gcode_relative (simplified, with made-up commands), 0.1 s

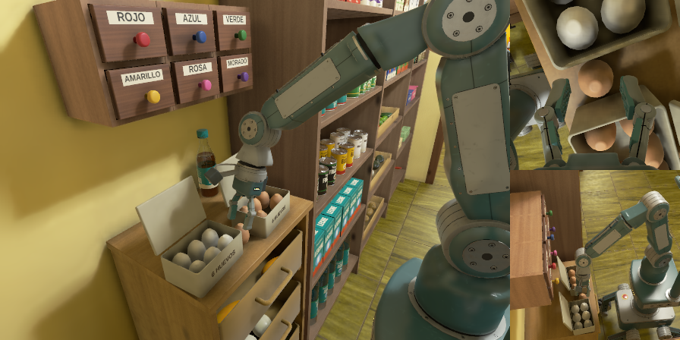R 428 185 64, 7 34 -94, 98 -18 1, 43. Camera 61 568 429, 58 -70 -42, -78 -62 -4

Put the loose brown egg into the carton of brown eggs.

G91 G1 X0.4 Y-0.3 Z-3.6
